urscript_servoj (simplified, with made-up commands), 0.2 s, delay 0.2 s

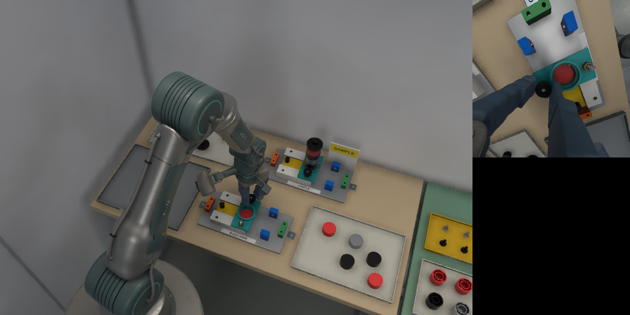R joints 2 34 120 -1 26 -61, 487 -18 66, -1 0 -100, -86 51 1, 27. Torso joints 249. Base. Camera -148 -421 1261, 50 35 -79, 55 -84 -2
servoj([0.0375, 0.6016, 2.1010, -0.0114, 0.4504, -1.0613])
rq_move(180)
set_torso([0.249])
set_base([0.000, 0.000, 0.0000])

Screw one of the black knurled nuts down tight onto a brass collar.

servoj([0.0246, 0.6115, 2.0786, -0.0027, 0.4533, -0.1212])
rq_move(255)
